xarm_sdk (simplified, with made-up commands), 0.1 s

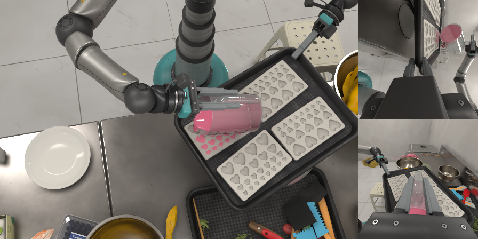R 466 -38 335, 7 96 -27, 100 -8 -2, 22. L 289 229 151, 54 -76 -37, 21 -30 93, 17. Camera 800 -256 1198, -33 9 -94, 19 98 2
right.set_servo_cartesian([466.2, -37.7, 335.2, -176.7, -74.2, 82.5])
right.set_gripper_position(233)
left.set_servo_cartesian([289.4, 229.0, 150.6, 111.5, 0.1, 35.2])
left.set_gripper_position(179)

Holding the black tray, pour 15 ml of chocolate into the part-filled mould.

right.set_servo_cartesian([465.5, -34.0, 335.4, -177.8, -73.3, 83.0])
right.set_gripper_position(3)
left.set_servo_cartesian([288.9, 229.0, 148.6, 111.5, 0.3, 35.1])
left.set_gripper_position(148)
